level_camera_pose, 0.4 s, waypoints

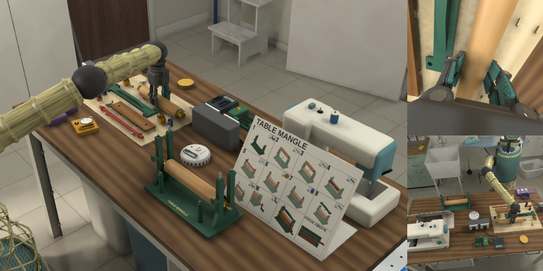R -202 1163 1960, 0 100 0, 75 0 66, 49. Base. Camera 1204, -1 57 82, 100 1 0
R450791740500600500575500566049 B500500500

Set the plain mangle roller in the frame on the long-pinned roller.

R450784740500600500575500566039
